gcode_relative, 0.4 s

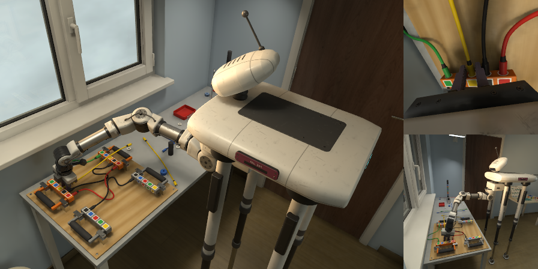R 810 338 51, 22 -1 -97, -97 2 -22, 21. Base. Camera -237 837 1155, 44 -67 -60, -80 -59 7

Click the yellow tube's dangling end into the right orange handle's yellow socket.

G91 G1 X-17.9 Y-41.6 Z60.6 A1.2 B0.4 C0.0 S32.9
